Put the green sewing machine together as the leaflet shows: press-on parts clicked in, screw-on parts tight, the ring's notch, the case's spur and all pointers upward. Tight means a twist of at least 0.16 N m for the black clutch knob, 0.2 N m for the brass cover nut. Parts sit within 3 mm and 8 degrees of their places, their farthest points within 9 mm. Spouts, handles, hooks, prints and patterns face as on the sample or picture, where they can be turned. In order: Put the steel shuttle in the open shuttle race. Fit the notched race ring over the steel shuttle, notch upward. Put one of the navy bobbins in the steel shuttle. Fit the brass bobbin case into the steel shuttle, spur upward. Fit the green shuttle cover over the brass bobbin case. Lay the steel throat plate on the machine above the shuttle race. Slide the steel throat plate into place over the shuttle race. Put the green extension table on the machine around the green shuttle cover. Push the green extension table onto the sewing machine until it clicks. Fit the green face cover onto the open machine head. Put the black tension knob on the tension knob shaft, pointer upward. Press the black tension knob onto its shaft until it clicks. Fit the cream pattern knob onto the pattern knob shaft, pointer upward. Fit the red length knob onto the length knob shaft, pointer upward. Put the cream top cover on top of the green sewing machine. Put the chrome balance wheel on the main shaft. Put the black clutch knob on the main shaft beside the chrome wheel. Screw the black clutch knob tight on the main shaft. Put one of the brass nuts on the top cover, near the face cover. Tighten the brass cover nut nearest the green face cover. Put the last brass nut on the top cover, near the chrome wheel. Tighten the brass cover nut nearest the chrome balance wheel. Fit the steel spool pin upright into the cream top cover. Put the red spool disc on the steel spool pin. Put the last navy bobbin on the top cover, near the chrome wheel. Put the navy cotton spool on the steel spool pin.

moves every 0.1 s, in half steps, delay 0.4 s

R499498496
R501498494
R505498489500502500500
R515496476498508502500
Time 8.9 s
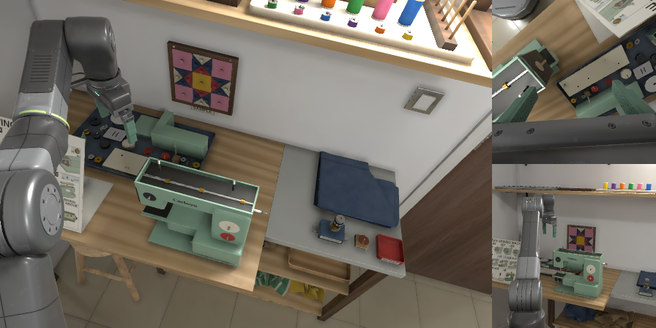C551 R436642386500600500427500569110e438587293

R526494456494516503500
R543494431490524503500
R554496409489532506460
R564496394489538508460
R566498385489542508460
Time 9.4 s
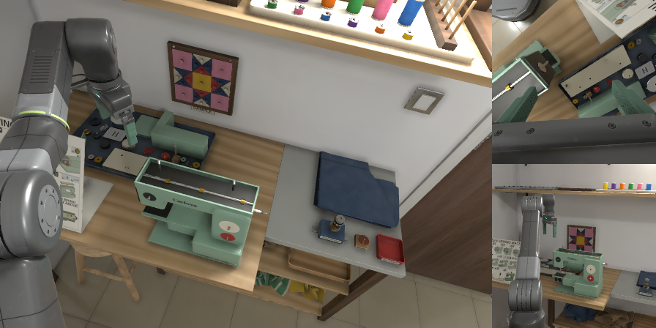C551 R438642383499600499430500572110e440583290

R566500381489544508460
R566500381491542507460
R564502382493540507460
R562508382493540505460
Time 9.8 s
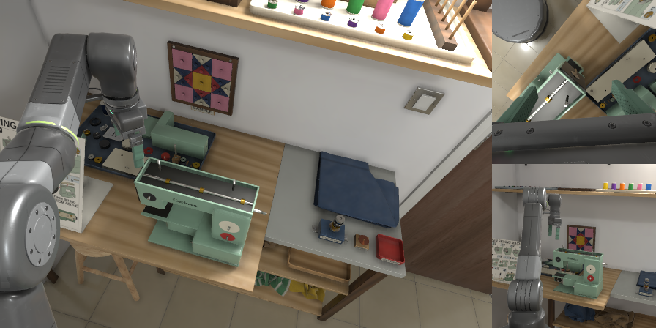C551 R450641363493599492450504587089e448571274

R566522394493542505460
R570536411494546503475
R568542436496542501500
R557538458496534501500
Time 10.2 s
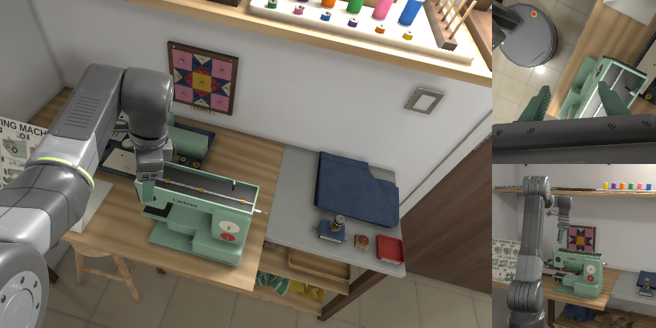C551 R463642341485598489476507597062e454563258

R539528478498524500500
R521516491500512500500
R507506495500504500500
hold
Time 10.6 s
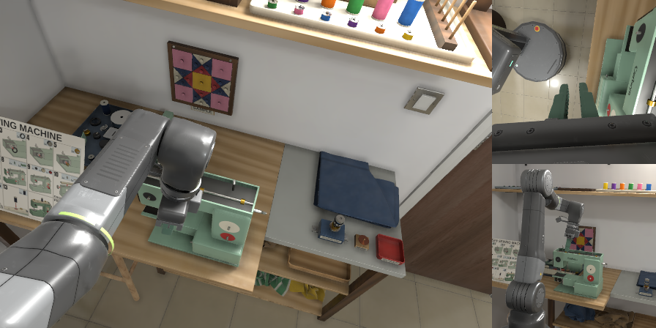C551 R479650321479597492511511599015e459559246

hold
hold
hold
hold
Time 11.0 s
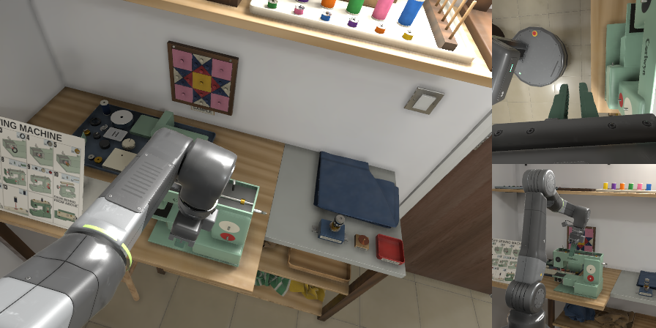C551 R483654319478597493520511597015e460559246

R499498496
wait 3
R502496498
R502486498e500488500
R500470498e500472500
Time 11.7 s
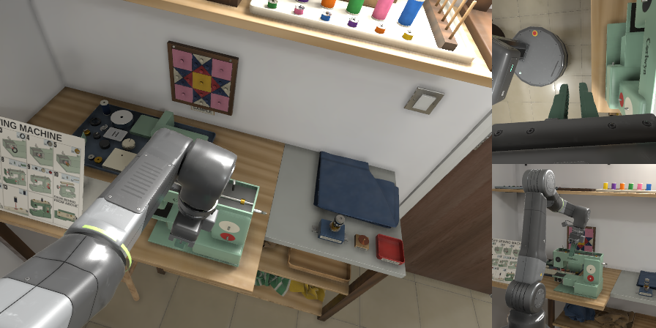C551 R483653319478597493520511597015e460559245

R500458498e500460500
R500450498e500456498
R500448498e500456498
R500456498e500458500
R500470498e501460506
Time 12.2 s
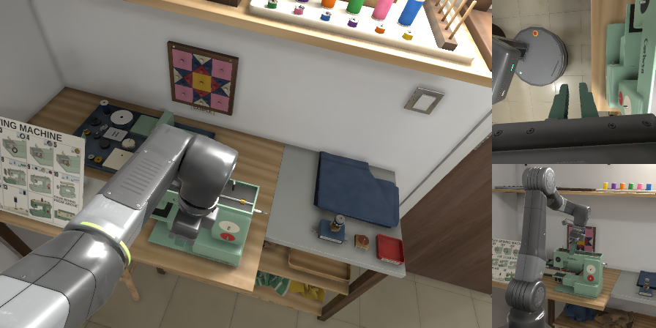C551 R483650319478597493520511597015e460556245

hold
hold
hold
hold
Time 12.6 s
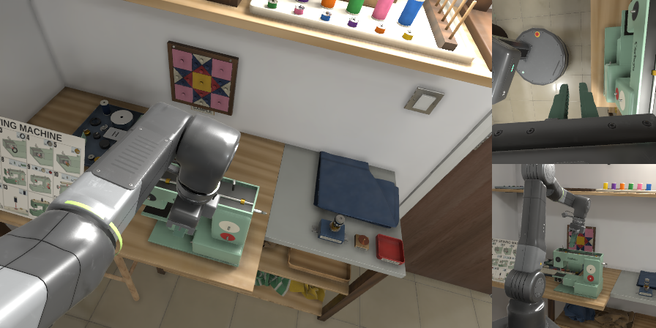C551 R483640319478597493520511597015e460547245

hold
hold
B501505503
B503512508
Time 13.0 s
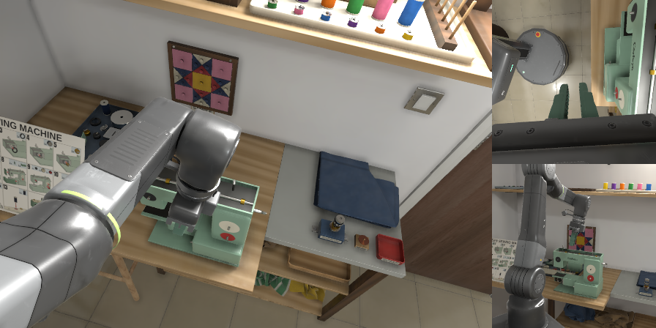C551 R483638319478597493520511597015e460544245

B504521513
B506529517
B507537521
B508544526
B509550530
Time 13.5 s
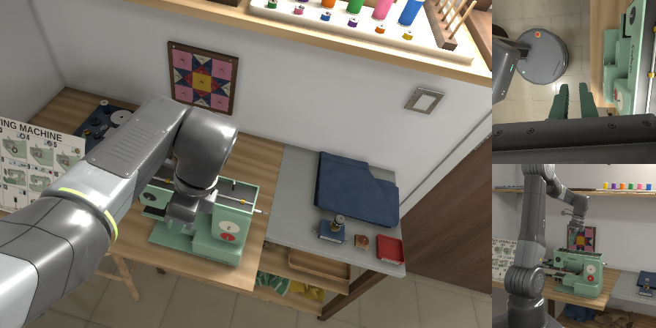C551 R481638320478597493519511598015e459544247

B510555534
B511560536
B511564538
B511567540
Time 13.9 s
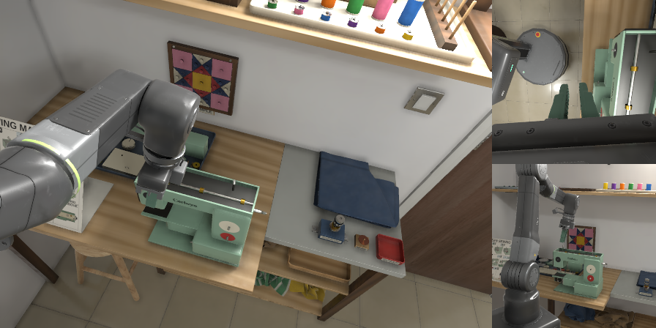C551 R464638335478597492512511599015e447544261

B511569542
B512569542
B512569542
B512568541
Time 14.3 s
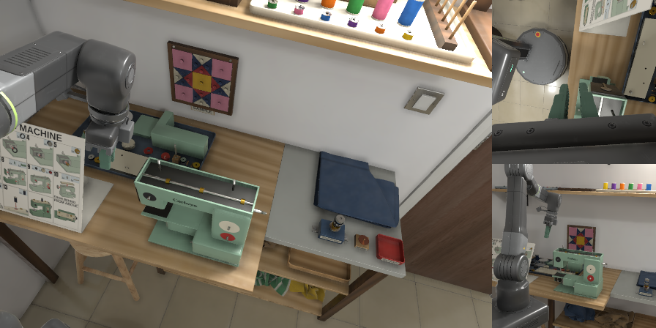C551 R430638361479597489500511599015e418544287

B512566540
B511563538
B510559535
B510553532
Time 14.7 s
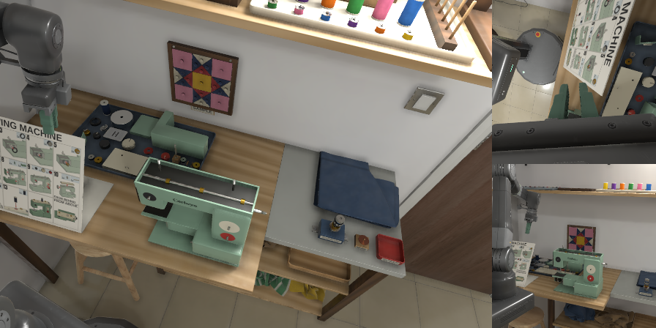C551 R391638382481597486487511599015e389544307

B509547529
B508541525
B506534520
B505527516
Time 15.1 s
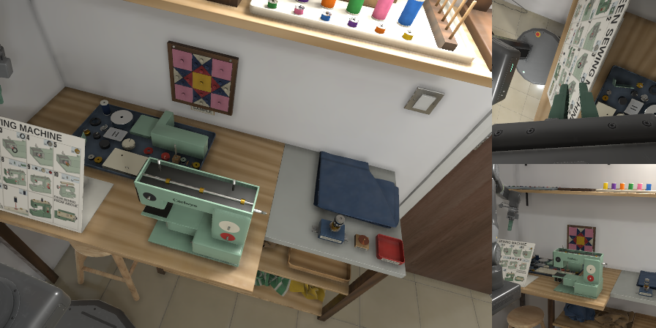C551 R355638396483597484477512597015e363544322

B504518511
B502510506
hold
hold
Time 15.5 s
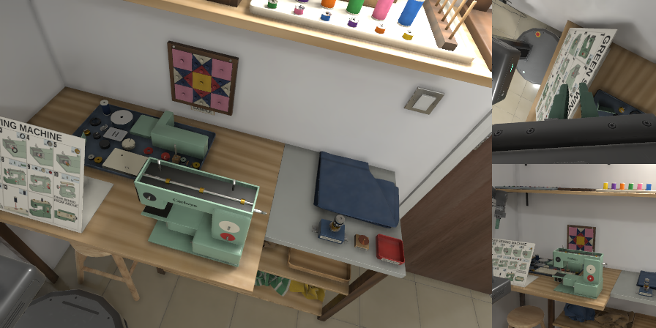C551 R331638404484597483470512595015e346544329

hold
hold
hold
hold
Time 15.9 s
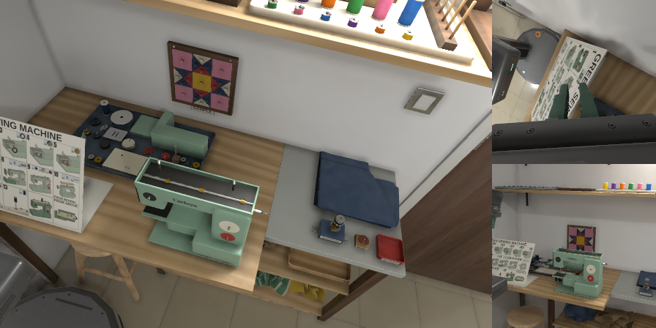C551 R326638405484597483468511594015e343544330

hold
E494502
E474507
E443516
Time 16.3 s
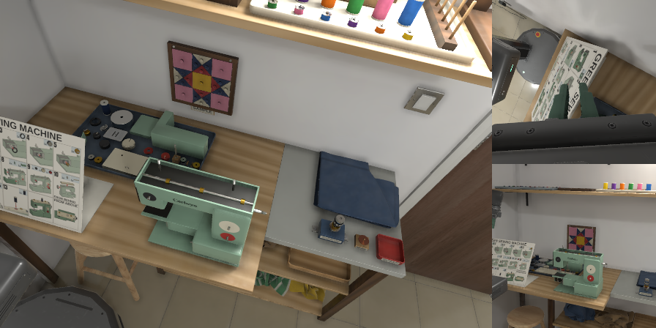C551 R326638405484597483468511594015e343544330

E408525
E380533
E363538
E359539
E369536
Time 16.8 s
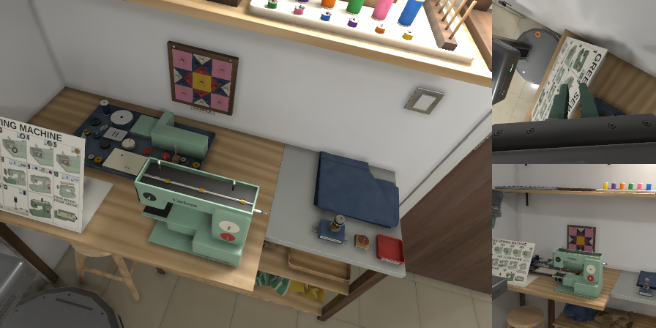C551 R326638405484597483468511594015e343544330

E393530
E427520
hold
hold
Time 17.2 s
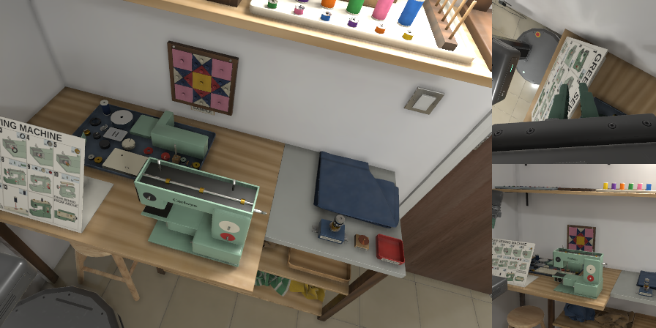C551 R326638405484597483468511594015e343544330

hold
hold
hold
hold
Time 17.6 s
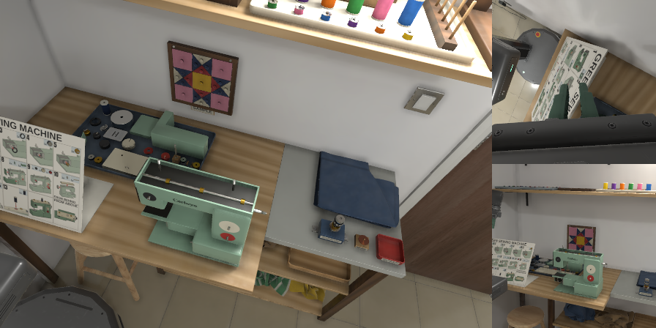C551 R326638405484597483468511594015e343544330

hold
R504502502
R508508507502502499500
R519520521508506497500
R533534535511510494500
R549552553515514493500
R564568567517518492500
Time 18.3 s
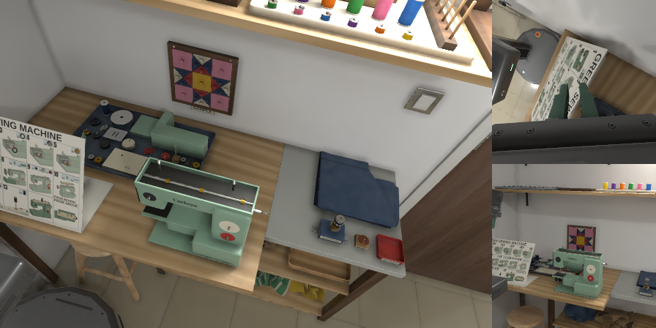C551 R327638405484597483468511594015e343544330

R573578575514520492500
R577582577511520491500
R577584577507520492500
R578584574502520493500
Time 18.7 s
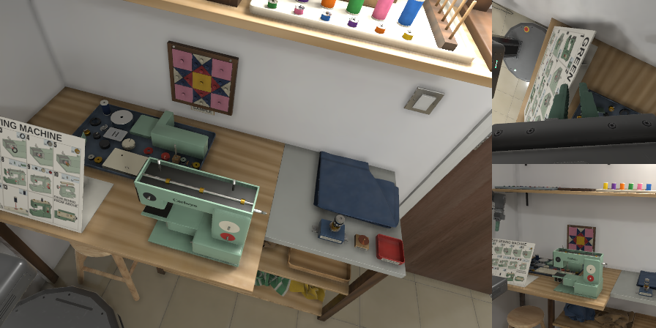C551 R333646413487599491475505597015e344545335

R576584572501520494500
R576584572498520494500
R578582574498520494500
R578580574499520496500
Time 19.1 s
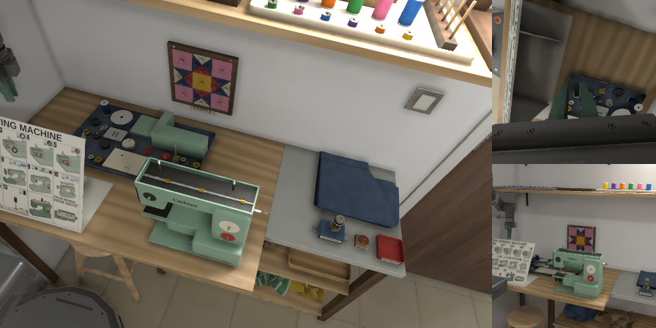C551 R351666431492600500492499600015e347556358

R576578572501518494500
R571576569501518494500
R560570557502516496500
R547564544503512498500
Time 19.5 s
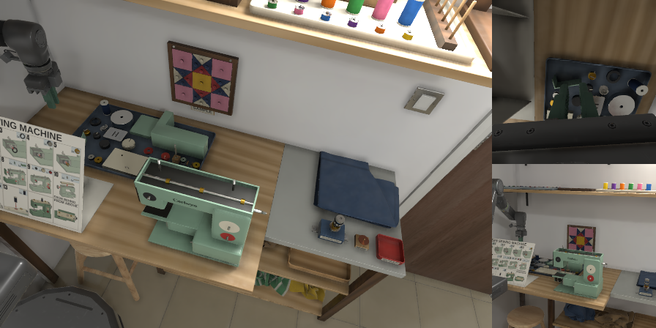C551 R368684448496600499507501600015e354571379

R532554528503508498500
R518546514
R506530505502502499500
R500514500
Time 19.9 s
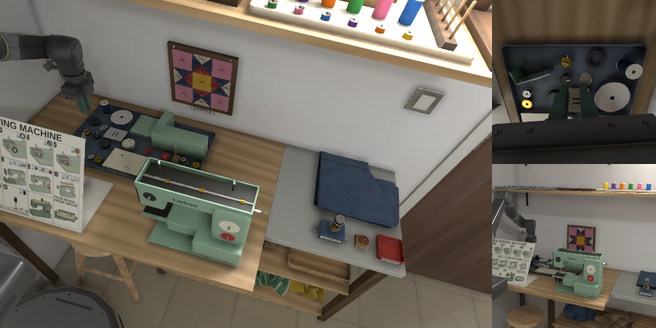C551 R382700461499600499519501598015e360588392

R499504498
hold
hold
hold
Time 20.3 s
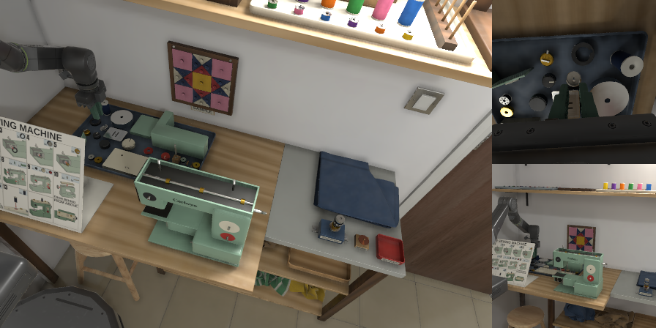C551 R385709465500600500522500598015e362593395

R503502498500498500500
R506510495
R508524494500498500500
R508536494500498500500
R504540495500498500500
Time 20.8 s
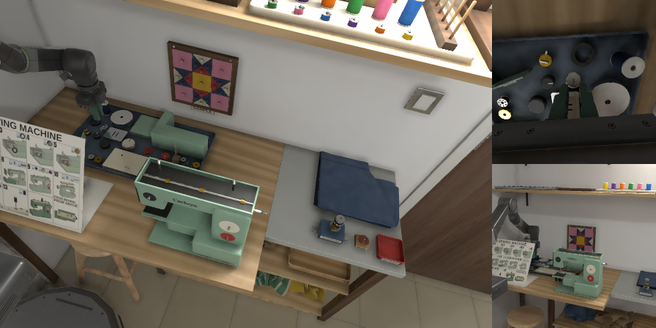C551 R385709465500600500522500597015e361594395

R500536497
R499524498
R499512498
R500502500
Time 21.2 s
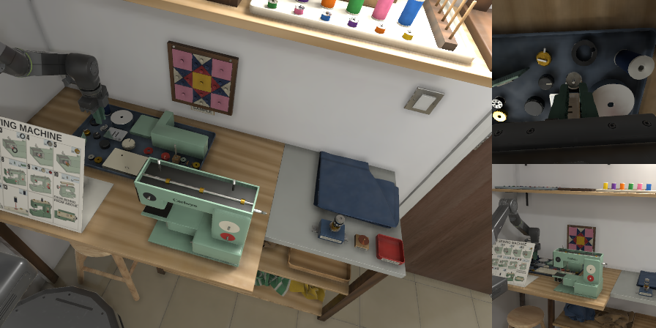C551 R387716464500600500521500598015e363598397

R500500497
hold
R500498497500500500485
hold
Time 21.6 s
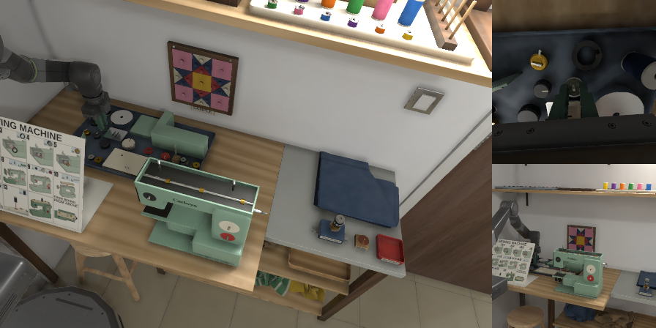C551 R387720464500600500520500598015e363600399

hold
hold
hold
hold
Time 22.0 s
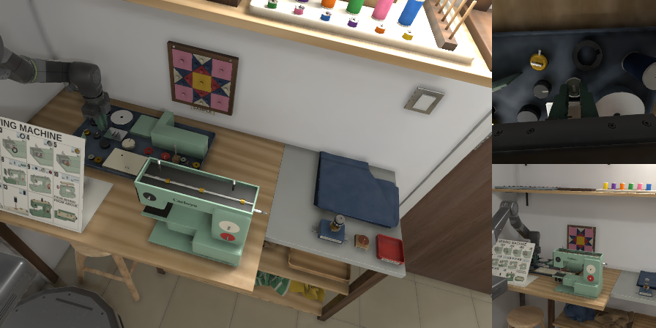C551 R387721464500600500520500598015e363600399

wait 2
R500490500
R500480500
R503460498
R509448493501500502500
R525452483502500503500
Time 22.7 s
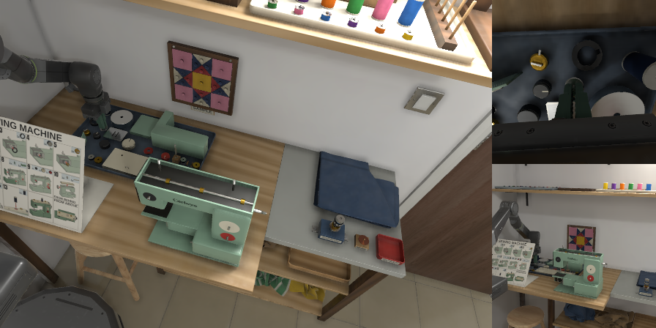C551 R387720464500600500520500598003e363600398

R544464471505500506500
R567470456509500511500
R583472441513500513500
R589466426518502514500
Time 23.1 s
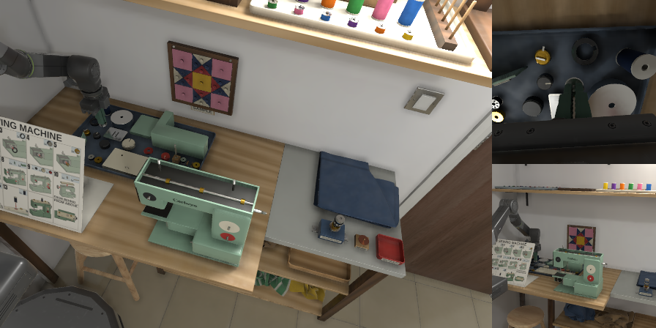C551 R388713464500600500520500598003e363595396

R588460414521504514500
R579452406525506513500
R567450400529508511500
R549446394530510510500
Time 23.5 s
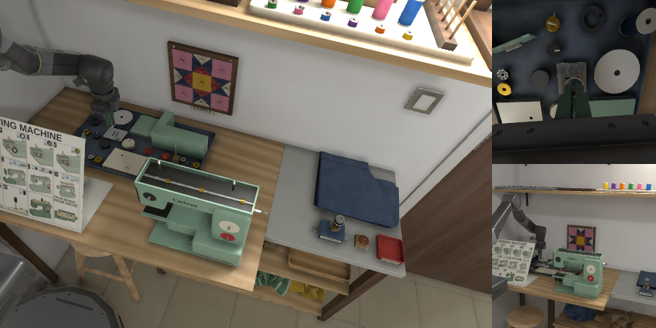C551 R404706453491599508521494598003e377584385

R534446387532512508500
R521450383532516508500
R508454377531520507500
R499464374528524506500
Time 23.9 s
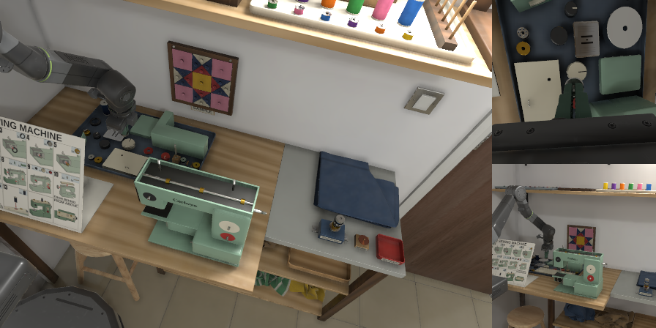C551 R418697435484595526526479594003e386573371

R490474373525526506500
R484486371524530512500
R481498371523532517500
R488510373530536525500
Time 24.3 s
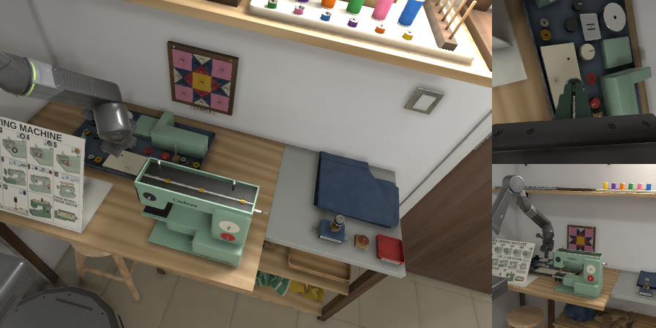C551 R424686410483585550539459583003e391559348

R498518380536540533500
R523522396546544540500
R545526412553544542500
R568538425554542544500
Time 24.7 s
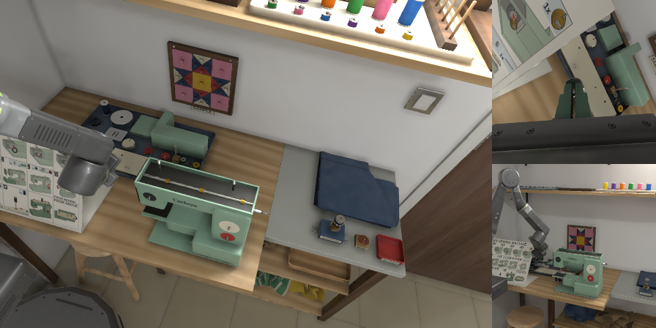C551 R421683382491573568559449563003e395553329

R582550436554540544500
R590562456552536541500
R590570473544530537500
R579568494533522530500
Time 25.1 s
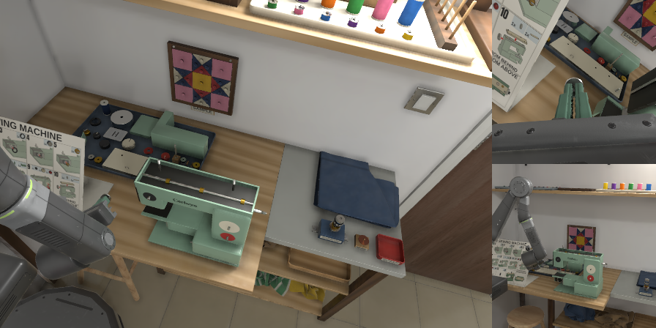C551 R426688359499545589587456523003e423567308

R564556511524516524500
R544538527515510516500
R527520532509506508500
R514508527
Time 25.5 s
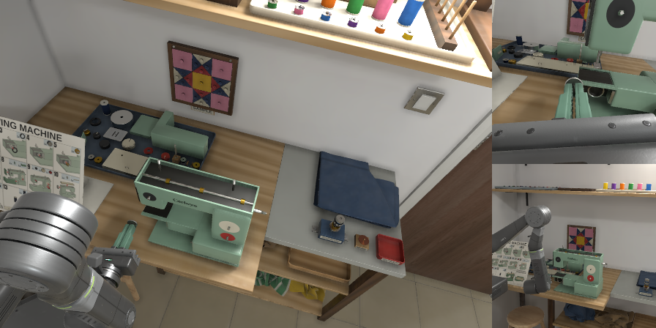C551 R445701348516511598598484486003e447600289

R505502516
R501500507
hold
hold
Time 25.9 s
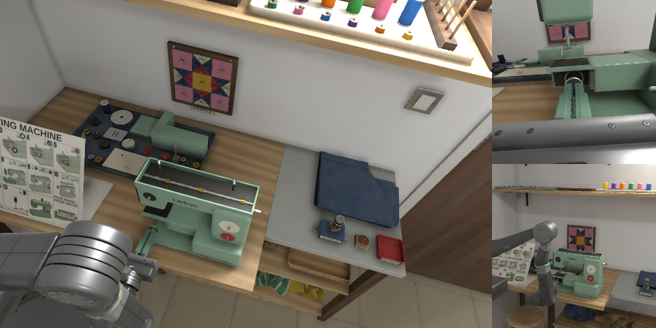C551 R456710353524499597597500476003e454616293

hold
hold
R497498502
R495498504
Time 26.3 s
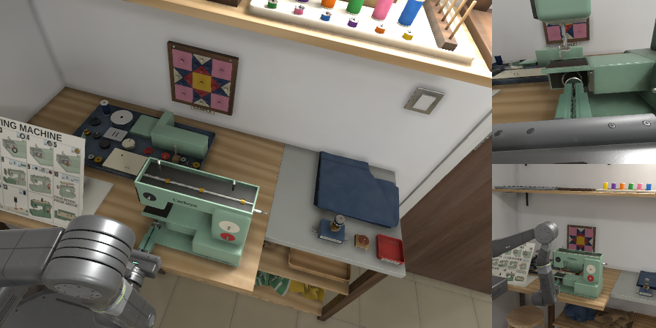C551 R457710354524500597597500476003e454616293

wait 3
R498500501496500501500
R498500507490500503500
R499500511487500503500
R500500513485502504500
